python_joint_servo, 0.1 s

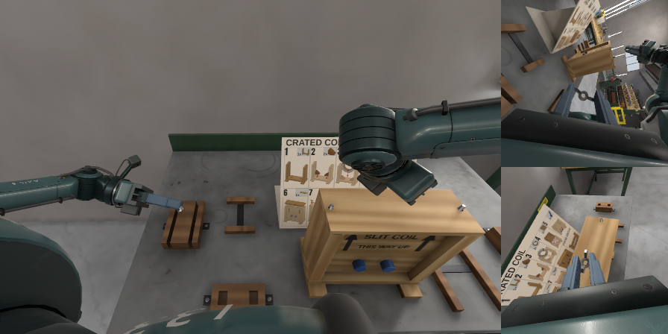R joints 111 18 -113 113 71 -102 -43, 466 -138 370, 51 -51 -69, -71 -70 0, 16. L joints 9 79 -43 91 -14 61 -62, 373 310 226, 24 -93 -27, -46 -35 82, 37. Torso joints 484. Base. Head 19 43. Camera 107 27 677, 69 24 -69, 33 -94 0
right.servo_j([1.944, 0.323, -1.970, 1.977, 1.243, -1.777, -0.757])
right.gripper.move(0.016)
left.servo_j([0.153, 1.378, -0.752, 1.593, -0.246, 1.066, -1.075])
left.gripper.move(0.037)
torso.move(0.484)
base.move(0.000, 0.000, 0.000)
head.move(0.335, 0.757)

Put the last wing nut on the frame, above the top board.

right.servo_j([1.943, 0.452, -2.034, 1.990, 1.167, -1.730, -0.818])
right.gripper.move(0.000)
left.servo_j([0.282, 1.272, -0.787, 1.650, -0.452, 1.076, -0.927])
left.gripper.move(0.027)
